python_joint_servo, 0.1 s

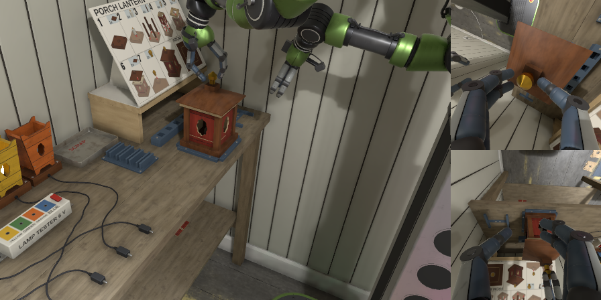R joints -2 -30 127 -39 -76 -87, 357 -273 216, 34 5 -94, -15 99 0, 46, tips 0 -32 146, 12 31 146, -12 31 147. L joints -41 43 46 -15 -78 -125, 540 -192 240, -36 -8 -93, 90 21 -37, 38, tips 0 28 146, 12 -27 147, -12 -27 146. Torso joints 843. Base. Camera 71 751 668, 33 -77 -55, -90 -43 6
right.servo_j([-0.036, -0.523, 2.219, -0.676, -1.329, -1.510])
right.gripper.move(0.046)
right.move_thumb(0.000, -0.032, 0.146)
right.move_index(0.012, 0.031, 0.146)
right.move_middle(-0.012, 0.031, 0.147)
left.servo_j([-0.709, 0.756, 0.796, -0.260, -1.366, -2.173])
left.gripper.move(0.038)
left.move_thumb(0.000, 0.028, 0.146)
left.move_index(0.012, -0.027, 0.147)
left.move_middle(-0.012, -0.027, 0.146)
torso.move(0.843)
base.move(0.000, 0.000, 0.000)

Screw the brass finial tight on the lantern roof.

right.move_index(0.012, 0.030, 0.146)
right.move_middle(-0.012, 0.030, 0.147)
left.servo_j([-0.704, 0.730, 0.847, -0.299, -1.470, -1.905])
